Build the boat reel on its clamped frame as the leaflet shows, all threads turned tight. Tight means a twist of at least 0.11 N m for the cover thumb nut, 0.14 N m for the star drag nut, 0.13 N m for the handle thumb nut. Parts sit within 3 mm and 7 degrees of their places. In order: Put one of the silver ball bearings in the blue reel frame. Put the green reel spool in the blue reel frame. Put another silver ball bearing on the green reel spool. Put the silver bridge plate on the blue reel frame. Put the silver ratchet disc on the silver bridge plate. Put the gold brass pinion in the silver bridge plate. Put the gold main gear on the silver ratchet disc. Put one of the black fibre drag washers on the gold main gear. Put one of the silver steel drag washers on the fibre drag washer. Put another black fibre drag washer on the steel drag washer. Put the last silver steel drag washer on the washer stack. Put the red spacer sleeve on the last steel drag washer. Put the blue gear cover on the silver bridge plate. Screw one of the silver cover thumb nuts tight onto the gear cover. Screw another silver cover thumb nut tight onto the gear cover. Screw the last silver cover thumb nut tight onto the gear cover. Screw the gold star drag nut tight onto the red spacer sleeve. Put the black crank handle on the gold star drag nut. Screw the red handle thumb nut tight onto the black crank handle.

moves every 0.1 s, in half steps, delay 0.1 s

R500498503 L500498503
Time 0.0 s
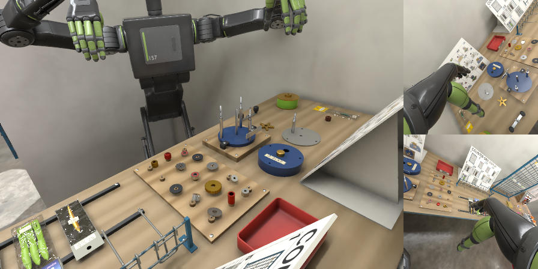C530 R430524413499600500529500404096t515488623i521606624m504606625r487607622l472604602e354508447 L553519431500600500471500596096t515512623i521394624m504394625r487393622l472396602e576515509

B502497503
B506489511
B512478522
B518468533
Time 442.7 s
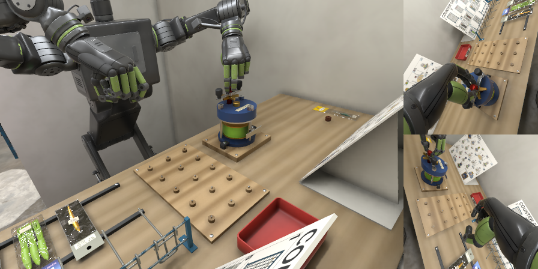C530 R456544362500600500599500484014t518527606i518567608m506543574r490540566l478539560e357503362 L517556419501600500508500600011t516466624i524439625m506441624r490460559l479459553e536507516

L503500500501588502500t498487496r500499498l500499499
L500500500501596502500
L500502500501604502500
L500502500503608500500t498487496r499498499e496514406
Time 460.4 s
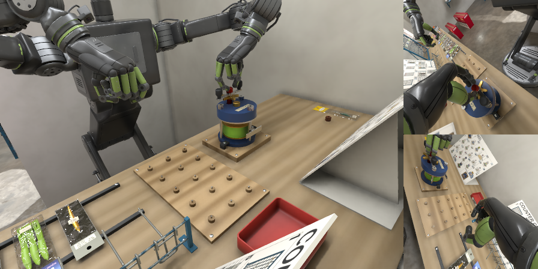C530 R456544362500600500599500484014t518527606i518567608m506543574r490540566l478539560e357503362 L518554418501600501585499553017t515469624i524436626m506437625r490458556l478458551e538514501

L498496504498404501500t500502500r500502506l500501504e491470563
L497496502497412500500
L498496501497416500500r500500503l501502504e487462527
L497498502498418501500r500500502
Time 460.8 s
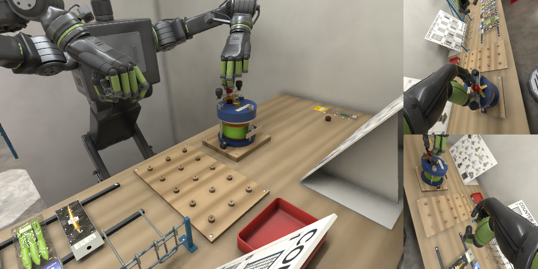C530 R456544362500600500599500484014t518527606i518567608m506543574r490540566l478539560e357503362 L518553419500600500528500596019t515470624i524436626m507436625r490460561l478459555e536508515

L497496502498416501500m500500501r500500502l501501503
L497496502499414498500i499499500r500500502
L497496500499410498500r500500502l500500502e493472453
L497496500500408500500r500500502
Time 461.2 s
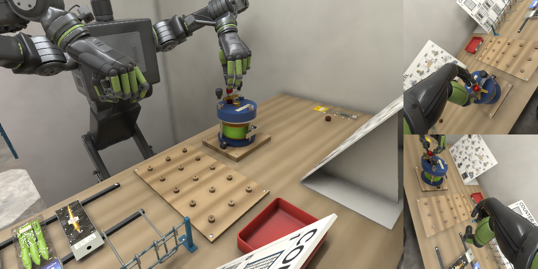C530 R456544362500600500599500485014t518527606i518567608m506543574r490540566l478539560e357503362 L518553419500600500466500594020t515470624i524436626m507436626r490460564l479461559e534500514

L496502501500398500500
L494506499500392500500
L494510499500390500500e464462390
L496512501500394500500e459470396
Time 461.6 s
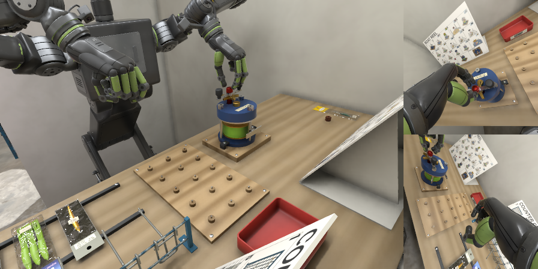C530 R456544362500600500599500484014t518527606i518567608m506543574r490540566l478539560e357503362 L517554419499600500411500546020t515470624i523435626m507436626r490460566l478461560e531493498

L497506502502432499500
hold
L501500504
L501500504500500500500
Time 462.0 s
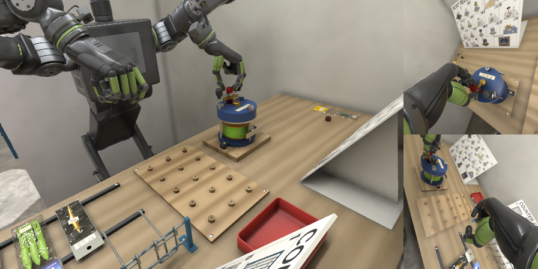C530 R456544362500600500599500484014t518527606i518567608m506543574r490540566l478539560e357503362 L517555418500600500400500497020t515470624i523435626m507436626r490460566l478461560e525489484

hold
hold
L498498501500506500500t500496501i500506500m500506500
L500498503500512500500
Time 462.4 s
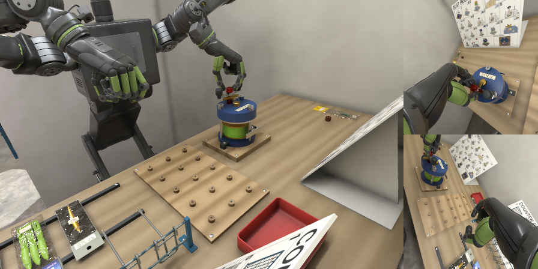C530 R456544362500600500599500485014t518527606i518567608m506543574r490540566l478539560e357503362 L517556419500600500400500497020t515470624i523435626m507436626r490460566l478461560e525489484

L501498504500524500500t500495500i500506499m500503499
L500498503500538500500t500497499i500503499m500503499
L500498503500566500500t500491497i499505498m499505498r500499498l501500498
L502498503500592500500t501485494i499508497m499508496r500500497e531526586
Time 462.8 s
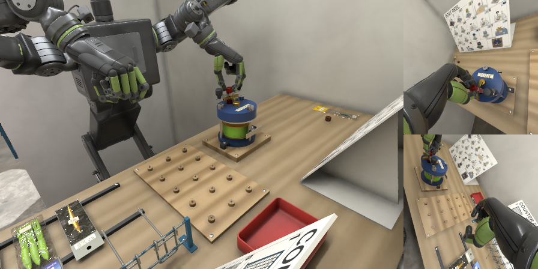C530 R456544362500600500599500485014t518527606i518567608m506543574r490540566l478539560e357503362 L517556419500600500401500515013t516468625i524439626m507439626r490460566l478461560e527490488

L502498503501604502500t501483494i499509497m499508496r500500497l501500497
L502498503500604500500r500500497
L502498503500598500500t500484495i498509497r500500497l501500497
L504498502500590500500r500500497e511538559
